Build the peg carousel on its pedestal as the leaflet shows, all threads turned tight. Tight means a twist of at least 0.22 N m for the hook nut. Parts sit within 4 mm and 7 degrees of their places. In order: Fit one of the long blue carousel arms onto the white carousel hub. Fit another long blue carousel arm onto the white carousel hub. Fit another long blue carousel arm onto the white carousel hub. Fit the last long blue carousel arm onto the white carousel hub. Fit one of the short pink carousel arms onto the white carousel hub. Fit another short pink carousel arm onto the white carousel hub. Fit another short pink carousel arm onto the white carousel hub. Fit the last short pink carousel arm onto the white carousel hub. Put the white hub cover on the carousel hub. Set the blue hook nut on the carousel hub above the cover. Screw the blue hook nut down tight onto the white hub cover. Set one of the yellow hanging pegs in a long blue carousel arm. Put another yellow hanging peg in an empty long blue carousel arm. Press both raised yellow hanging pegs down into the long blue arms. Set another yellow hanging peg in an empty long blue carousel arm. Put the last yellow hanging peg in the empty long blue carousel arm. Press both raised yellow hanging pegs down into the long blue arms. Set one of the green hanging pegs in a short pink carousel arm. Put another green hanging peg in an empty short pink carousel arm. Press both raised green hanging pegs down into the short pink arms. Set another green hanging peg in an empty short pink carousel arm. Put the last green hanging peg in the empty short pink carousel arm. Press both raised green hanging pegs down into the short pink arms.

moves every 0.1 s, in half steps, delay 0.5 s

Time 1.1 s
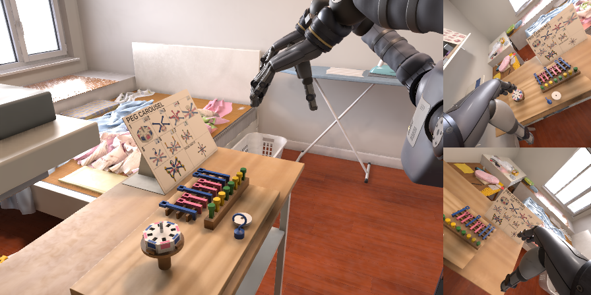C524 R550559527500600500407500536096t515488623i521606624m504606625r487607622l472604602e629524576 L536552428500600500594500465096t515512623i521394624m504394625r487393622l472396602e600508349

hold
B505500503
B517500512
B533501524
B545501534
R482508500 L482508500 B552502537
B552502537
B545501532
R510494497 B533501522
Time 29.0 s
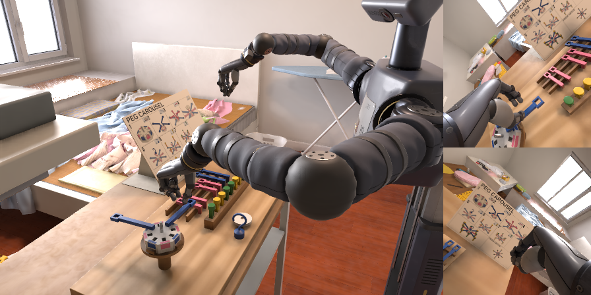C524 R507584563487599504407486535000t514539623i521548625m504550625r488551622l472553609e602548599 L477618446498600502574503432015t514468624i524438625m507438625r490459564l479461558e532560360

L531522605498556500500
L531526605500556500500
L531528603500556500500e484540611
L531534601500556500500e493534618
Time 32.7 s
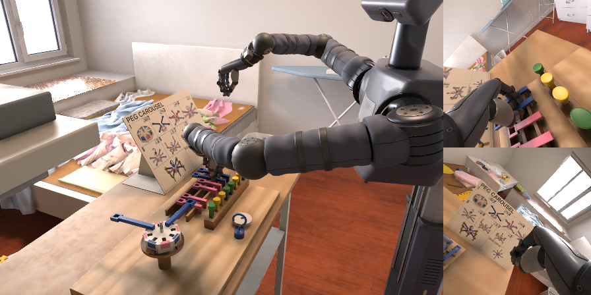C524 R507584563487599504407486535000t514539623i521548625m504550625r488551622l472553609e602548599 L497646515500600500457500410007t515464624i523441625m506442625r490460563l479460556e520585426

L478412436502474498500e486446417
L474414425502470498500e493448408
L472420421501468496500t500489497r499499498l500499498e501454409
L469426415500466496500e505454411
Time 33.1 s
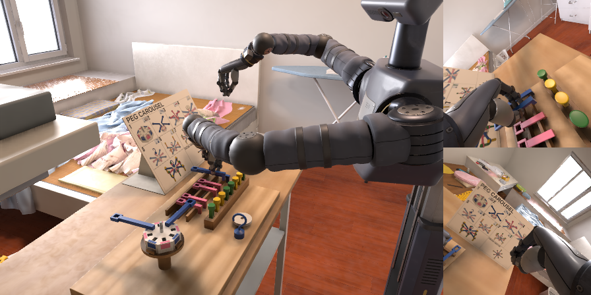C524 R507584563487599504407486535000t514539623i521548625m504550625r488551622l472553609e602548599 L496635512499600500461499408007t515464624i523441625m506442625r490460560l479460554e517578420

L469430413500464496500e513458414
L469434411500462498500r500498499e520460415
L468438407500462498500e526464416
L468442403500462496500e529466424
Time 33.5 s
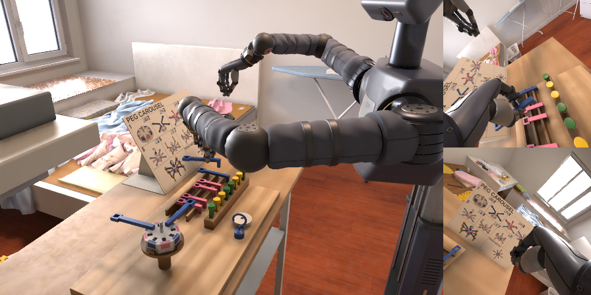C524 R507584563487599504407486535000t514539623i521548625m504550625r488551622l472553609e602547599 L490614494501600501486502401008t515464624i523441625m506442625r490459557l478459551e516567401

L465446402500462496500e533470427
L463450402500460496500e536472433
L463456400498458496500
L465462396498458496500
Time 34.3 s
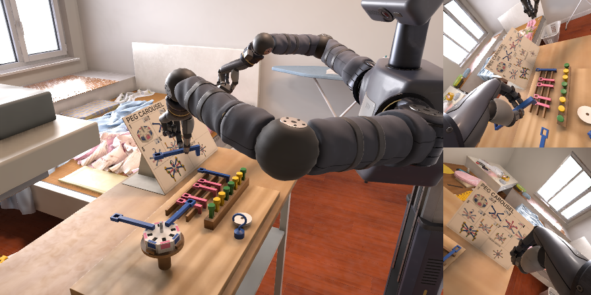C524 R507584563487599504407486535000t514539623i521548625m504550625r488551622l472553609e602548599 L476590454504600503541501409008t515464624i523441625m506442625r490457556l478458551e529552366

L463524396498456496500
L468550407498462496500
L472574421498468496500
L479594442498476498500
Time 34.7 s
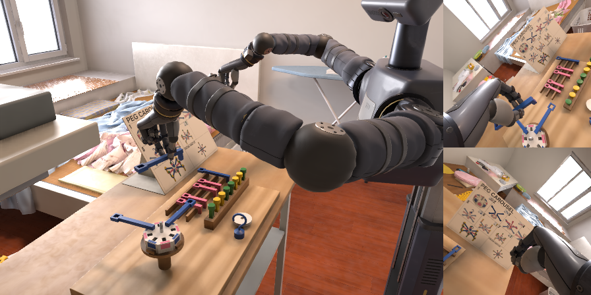C524 R507584563487599504407486535000t514539623i521548625m504550625r488551622l472553609e602548599 L469585430507600504569498427008t515464624i523441625m506442625r490457556l478458551e537550355

L485602462498484500500e509524489
Ri500501500 L494592481498492500500
L497572492
L500550498
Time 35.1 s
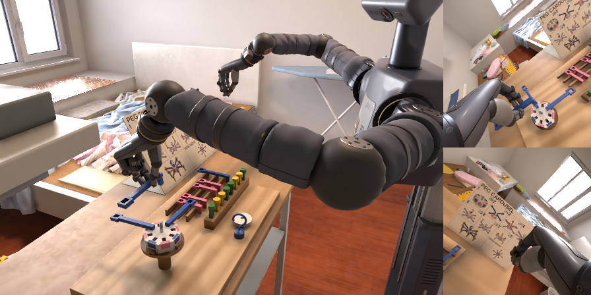C524 R507584563487599504407486535000t514539623i521548625m504550625r488551622l472553609e602548599 L462596409509599505587495451008t515464624i523441625m506442625r490457556l478458551e543554349

L500528500
L500512502
hold
hold
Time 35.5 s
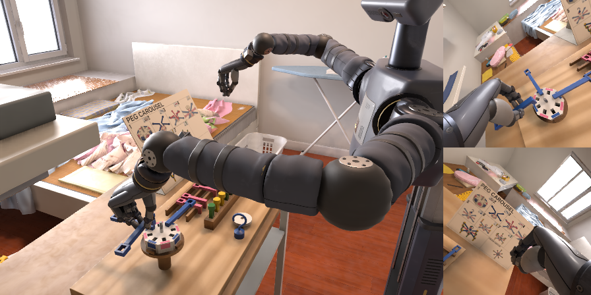C524 R507584563487599504407486535000t514539623i521548625m504550625r488551622l472553609e602548599 L460615404509599505590494458008t515464624i523441625m506442625r490457556l478458551e544560347

hold
hold
Lt499488496m500506498
hold
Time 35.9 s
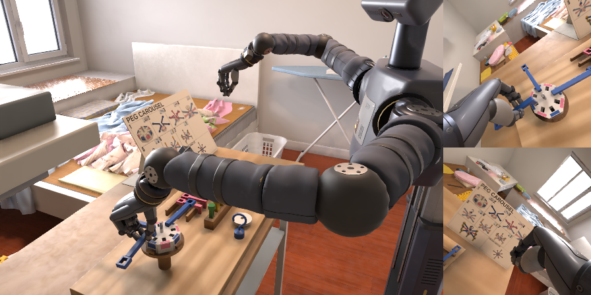C524 R507584563487599504407486535000t514539623i521548625m504550625r488551622l472553609e602548599 L460619404509599505590494457008t515464624i523441625m506442625r490457556l478458551e544561347

hold
Ri500502500 L500500500500506500500
L500502500498510500500
L500506500498508500500
Ri501502500 L500510500
L500508500
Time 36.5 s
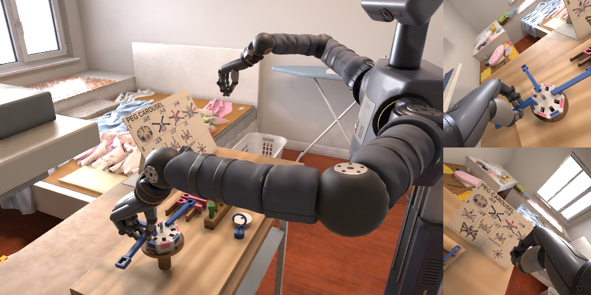C524 R507584563487599504407486535000t514539623i521548625m504550625r488551622l472553609e602548599 L460619404509599505590494457007t514464624i523441625m506441626r490457556l478458551e544561347

L500506500t501489497i500505499m500508497
Ri500502500 L498504498
L496504499
L502504500497500508500
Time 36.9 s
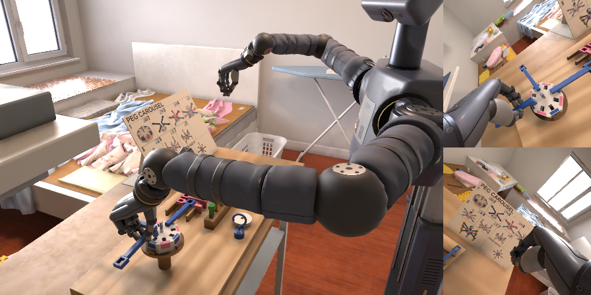C524 R507584563487599504407486535000t514539623i521548625m504550625r488551622l472553609e602548599 L460621404509600503588494453007t513464624i523441625m506441626r490457556l478458551e543562348

L508506501494500517500t502488496i499504499
L510512501494500517500
L508518503497500510500
L502518504499500504500
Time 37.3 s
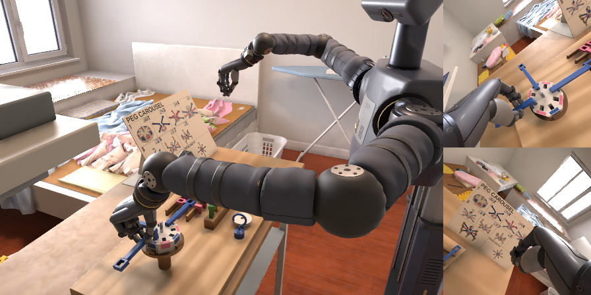C524 R507584563487599504407486535000t514539623i521548625m504550625r488551622l472553609e602548599 L459622404509600503588494453007t514464624i524442625m507442626r490457556l478458551e543562348

L498512502
L500506500
hold
Lt502488496i499507497m499506497
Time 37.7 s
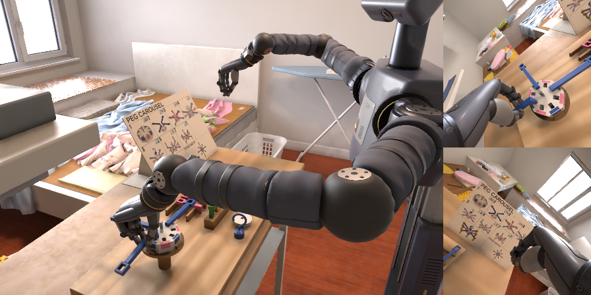C524 R507584563487599504407486535000t514539623i521548625m504550625r488551622l472553609e602548599 L460623404499600500588501453007t514464624i524442625m507441626r490457556l478458551e546563346

hold
hold
L498494500
L500490500
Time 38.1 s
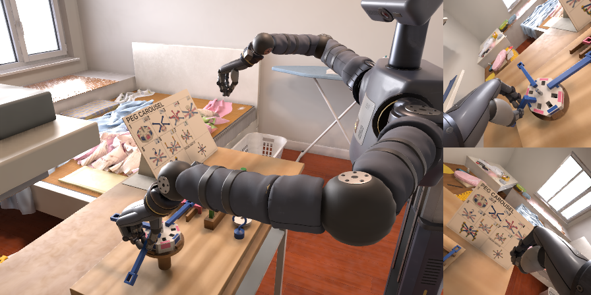C524 R507584563487599504407486535000t514539623i521548625m504550625r488551622l472553609e602548599 L460626404498600499588501453006t514463624i524441626m507444625r490457556l478458551e546563346

L500484502498500502500
L502482502497500506500
Ri501502500 L502482502491498509500
L502486502486498514500
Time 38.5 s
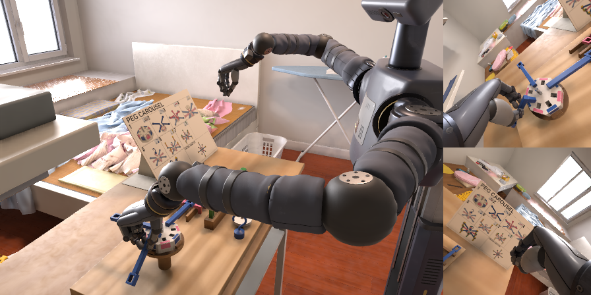C524 R507584563487599504407486535000t514539623i521548625m504550625r488551622l472553609e602548599 L460626404498600499588501453005t514463624i524441625m507444625r490457556l478458551e546563346

L502490504482498516500
L504490503478498519500
L504492503478498521500e498490502
L503494506478498521500e496494502
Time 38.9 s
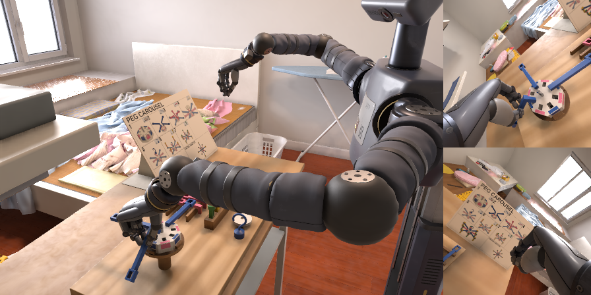C524 R507584563487599504407486535000t514539623i521548625m504550625r488551622l472553609e602548599 L460622404495600497588503453005t514463624i524441625m507444625r490457556l478458551e546562345

L503496506478498519500
L502498504480498517500t503488497
L502500502484498514500
L502502502489498511500
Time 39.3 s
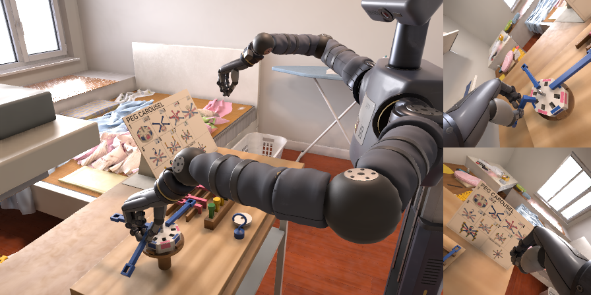C524 R507584563487599504407486535000t514539623i522548625m504550625r488551622l472553609e602548599 L460620404482597482588508454005t514463624i524441625m507444625r490457556l478458551e546561345

L500500500495498507500
L500500500
Ri500502500
hold
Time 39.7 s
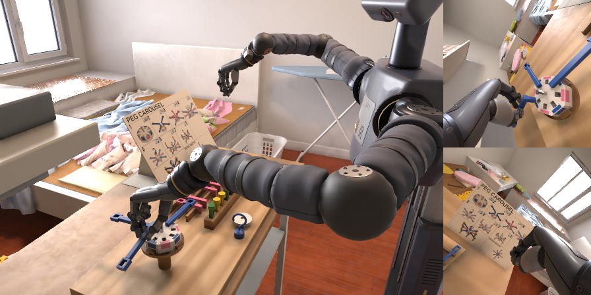C524 R507584563487599504407486535000t514539623i522548625m504550625r488551622l472553609e602548599 L460619405470590468588513453006t515463624i524441625m507444625r490457556l478458551e545562346

hold
Ri500502500
hold
hold
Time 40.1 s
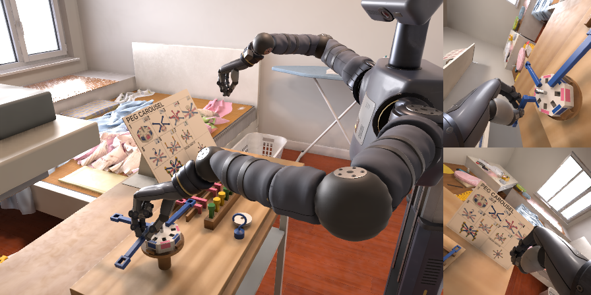C524 R507584563487599504407486535000t514539623i522548625m504550625r488551622l472553609e602548599 L460619405467587464588515454006t515463625i524441625m507444625r490457556l478458551e544562347

L502504502491498505500
L502508502481494510500
L502510502487496510500
L500510502
L500508500
L500506498
L498504498
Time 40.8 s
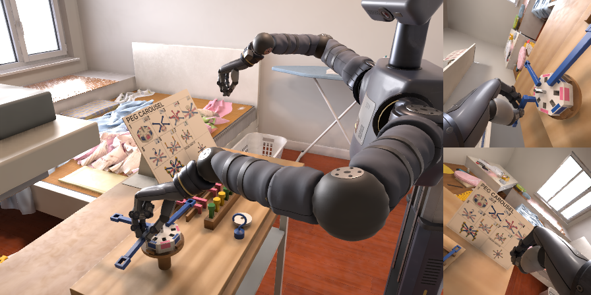C524 R507584563487599504407486535000t514539623i521548625m504550625r488551622l472553609e602548599 L461620404464583457588515455006t515463625i524441625m507444625r490457556l478458551e543563348

L496502499
hold
hold
hold
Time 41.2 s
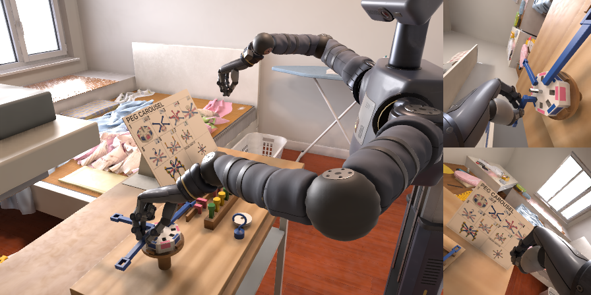C524 R507584563487599504407486535000t514539623i521548625m504550625r488551622l472553609e602548599 L460621404463582456588516455006t515463625i524441625m507444625r490457556l478458551e542564349

L500500500
Ri500502500
hold
hold
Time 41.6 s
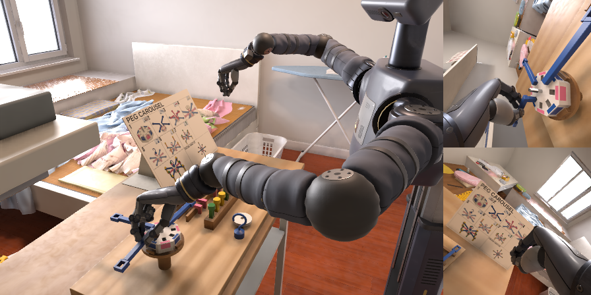C524 R507584563487599504407486535000t514539623i521548625m504550625r488551622l472553609e602548599 L460622404463582456588516455006t515463625i524441625m507444625r490457556l478458551e542564349

L502500502496500502500
Rt501503499i501502500 L504500501495498507500
L504502501495498509500
L504504501497500508500
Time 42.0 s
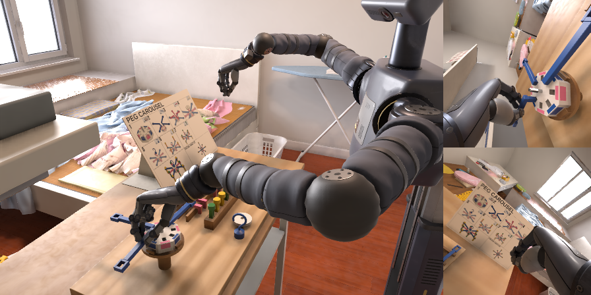C524 R507584563487599504407486535000t514539623i521548625m504550625r488551622l472553609e602548599 L460622404463582456588516455006t515463625i524441625m507444625r490457556l478458551e542564349

L504506501497500508500
L504504500497500506500
L502502502499500504500
hold
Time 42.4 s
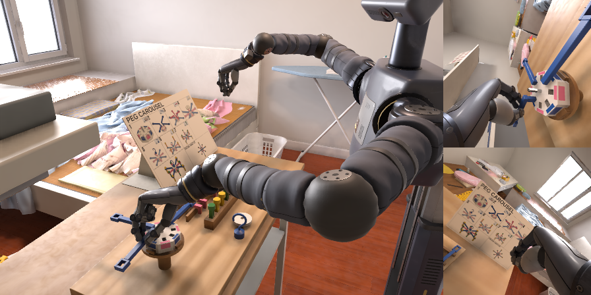C524 R507584563487599504407486535000t514539623i522548625m504550625r488551622l472553609e602548599 L460622404460579453588518455006t515463625i524441625m507444625r490457556l478458551e541565349

L500500500
hold
hold
L500504500498500502500
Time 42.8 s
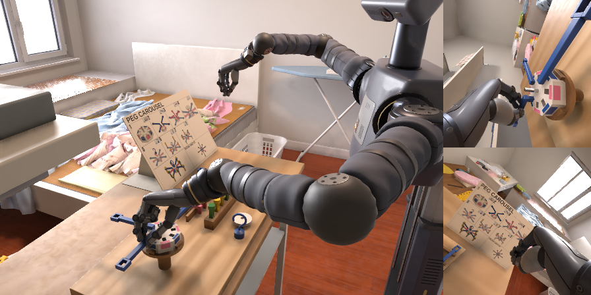C524 R507584563487599504407486535000t514539623i522548625m504550625r488551622l472553609e602548599 L461623405456576452587521455006t515463625i524441625m507444625r490457556l478458551e541566349

L502510502
L502512502498500502500
Ri500502500 L502512500499500504500
L500510500498500502500e496496502
L500506500t503488496i498508498m499505498
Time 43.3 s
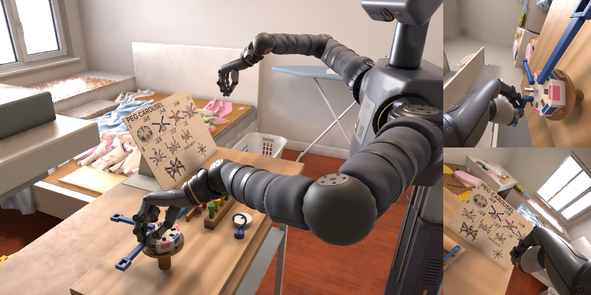C524 R507584563487599504407486535000t514539623i522548625m504550625r488551622l472553609e602548599 L461623405456575452586522455006t515463625i524441625m507444625r490457556l478458551e541566349

L500502500
Ri500502500
hold
hold
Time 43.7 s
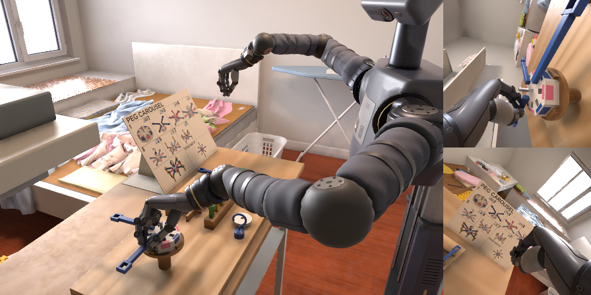C524 R507584563487599504407486535000t514539623i522548625m504550625r488551622l472553609e602548599 L461626405454574451586523454006t515463625i524441625m506444625r490457556l478458551e541567350

Lt502494498i499504498m500503499
Lt500501500i500501500m501500500
Lt500501500i500498500m500498500
Lt500502500i500497500m500497500
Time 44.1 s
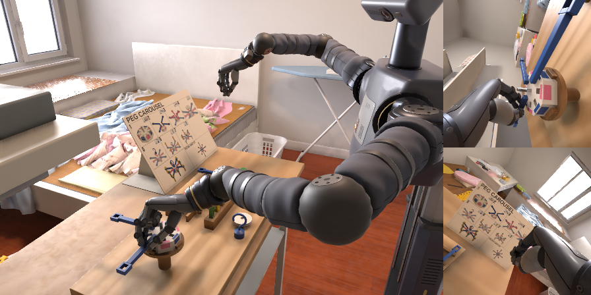C524 R507584563487599504407486535000t514539623i521548625m504550625r488551622l472553609e602548599 L461626405454574451586523454005t515463624i524441626m506444625r490457556l478458551e540567350

Lt500503500i500496500m499495500
Lt500504500
Li500499500m500497500r500502504l500501503
Li500501500
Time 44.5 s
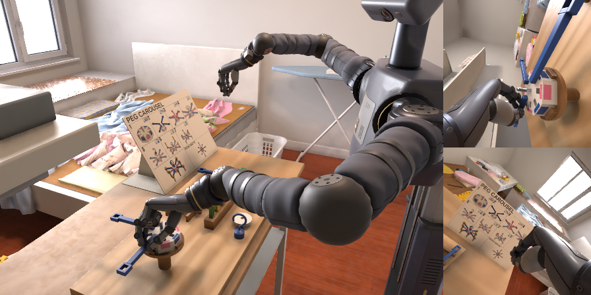C524 R507584563487599504407486535000t514539623i521548625m504550625r488551622l472553609e602548599 L461626405454574451586523454009t515465625i524440626m506443625r490457556l478458551e540567350

L500490500r500502507l501502506
L500474500
L506460513500504496500r500500504l500500503
L512450535499510490500r500500502l500500502
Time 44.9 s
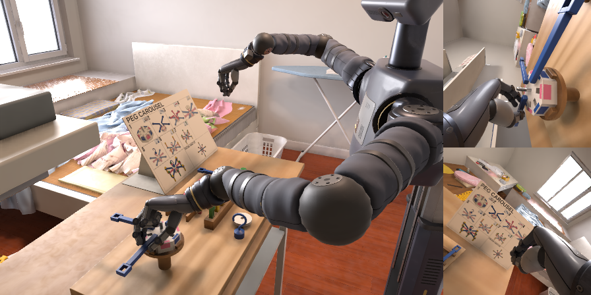C524 R507584563487599504407486535000t514539623i521548625m504550625r488551622l472553609e602548599 L461626405454574451586523454016t514468625i524437626m506438625r490458556l478458551e540567350

L520454560498518482500r500500502l500500502
L529468587497528474500
L535480602496534470500r500500501e465468543
L538490606496536468500r500500501e462468549
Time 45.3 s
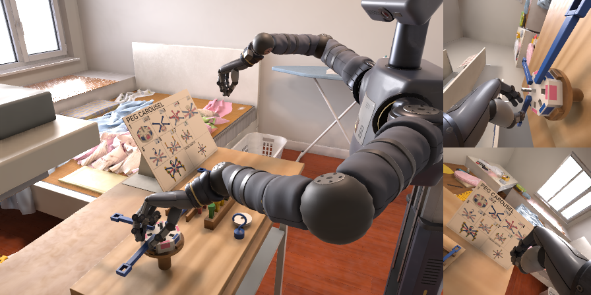C524 R507584563487599504407486535000t514539623i521548625m504550625r488551622l472553609e602548599 L462620407455575452585521452016t515469625i524438626m506438625r490459564l478460557e541565350

L538498606498536470500e462474553
L536504606500536472500e463482557
L536506606500538472500e465484559
L538508606502538471500
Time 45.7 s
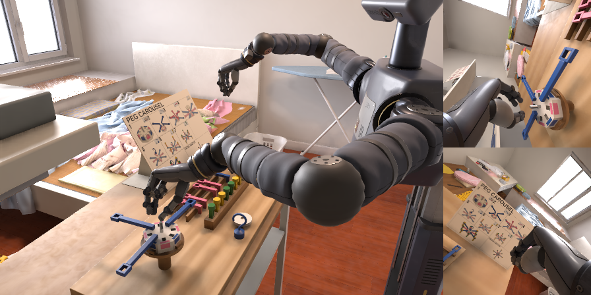C524 R507584563487599504407486535000t514539623i521548625m504550625r488551622l472553609e602548599 L468614427461582459575503434016t515469625i524438626m506438625r490459565l478460559e536559355

L537512604503538473500
L537516604503538475500
L535518604505540475500
L535520602505540477500
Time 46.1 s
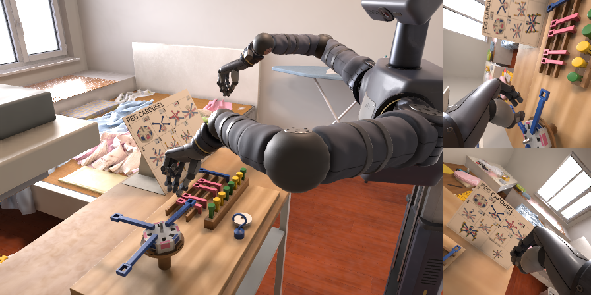C524 R507584563487599504407486535000t514539623i521548625m504550625r488551622l472553609e602548599 L475615448468589467556490418016t515469625i524438626m506438625r490459566l478460559e527554368

L535522602505540479500e479526575
L537524602507540479500e482530585
L535528602510540481500
L535532600510542483500
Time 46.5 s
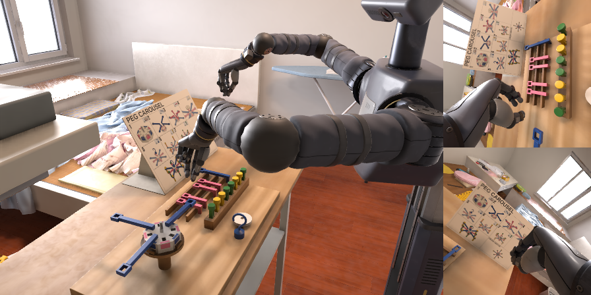C524 R507584563487599504407486535000t514539623i521548625m504550625r488551622l472553609e602548599 L484618472478595477527483405016t515469625i524438626m506438625r490459566l478460559e520556383

L535536598510542485500
L535540598510540485500
L531542585511534489500
L522544566509526493500e522542576
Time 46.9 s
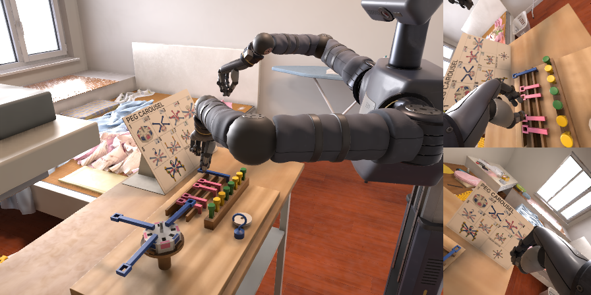C524 R507584563487599504407486535000t514539623i521548625m504550625r488551622l472553609e602548599 L491624495488599488494487401016t515469625i524438626m506438625r490459566l478460559e516564402

L513540541505516495500e519526552
L506530515502508498500
L500518502
hold
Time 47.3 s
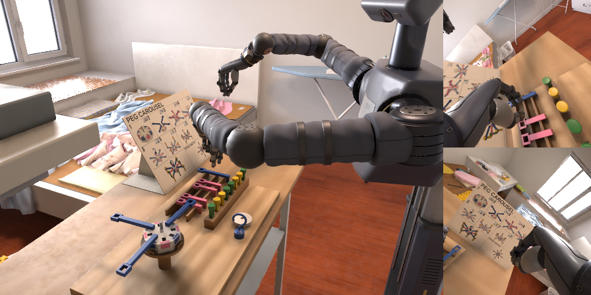C524 R507584563487599504407486535000t514539623i521548625m504550625r488551622l472553609e602548599 L499632517497600497464497407016t515469625i524438626m506438625r490459566l478460559e518577424

hold
L500500500
hold
hold
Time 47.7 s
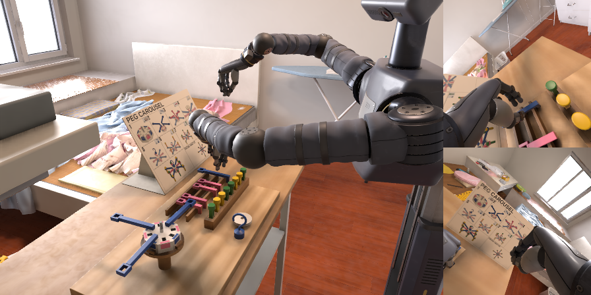C524 R507584563487599504407486535000t514539623i521548625m504550625r488551622l472553609e602548599 L501639522500600500457500410016t515469625i524438626m506438625r490459566l478460559e520581431

hold
L500520500
L500538502502502500500
L502534502
L500520500
L500508498
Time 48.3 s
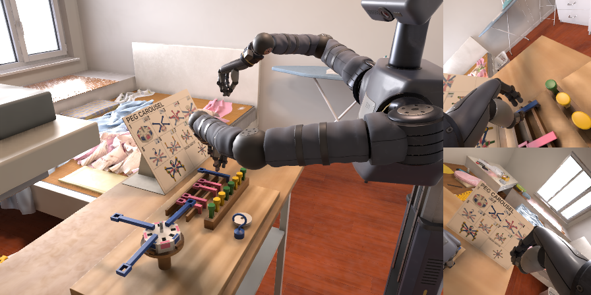C524 R507584563487599504407486535000t514539623i521548625m504550625r488551622l472553609e602548599 L501639522500600500457500410016t515469625i524438626m506438625r490459566l478460559e520581431

hold
hold
hold
Lt500494500i500506500m500505500
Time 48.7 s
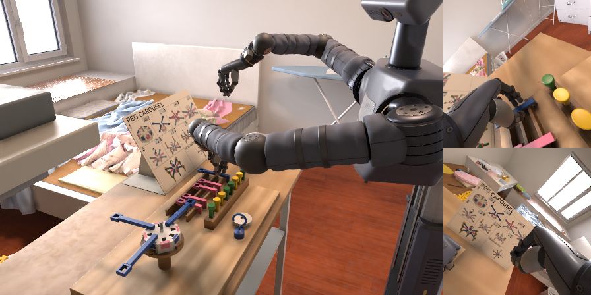C524 R507584563487599504407486535000t514539623i521548625m504550625r488551622l472553609e602548599 L501646523500600501456500410016t515469625i524438626m506438625r490459566l478460559e522585433

hold
Lt500494500i500507499m500505500
Lt501498499i500503499m500501499
Lt501492497i499504498m500503498r500500499
Lt502487496i499506498m500505498r500500497l500500498
Lt502485495i499507497m500506497l501500497
